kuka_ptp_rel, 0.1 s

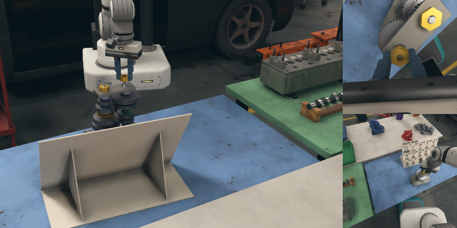R joints 0 6 126 0 47 -154, 440 -1 249, 0 0 -100, -44 -90 0, 29. Torso joints 493. Base. Camera 1887 -135 902, -86 18 -48, 19 98 2

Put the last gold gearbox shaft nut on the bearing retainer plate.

PTP_REL {A1 0.06, A2 0.46, A3 0.20, A4 0.01, A5 -0.65, A6 -0.07}
GRIP(13.6)
